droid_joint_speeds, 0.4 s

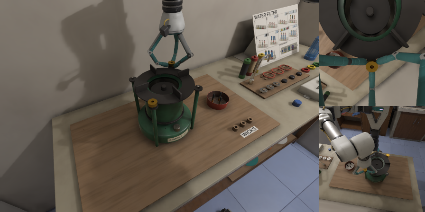R joints 108 18 -100 64 -75 91 -148, 638 -15 1002, 0 0 -100, 97 22 0, 24, tips 0 -19 168, 17 9 167, -15 9 168. Torso joints 305. Camera 182 271 1322, 65 -32 -69, -48 -88 -5

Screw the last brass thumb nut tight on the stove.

[0.04, -0.01, -0.08, 0.00, 0.05, -0.03, 1.92, 0.96, 0.000, 0.023, -0.013, -0.028, -0.015, -0.017, 0.023, -0.014, -0.016, 0.000]
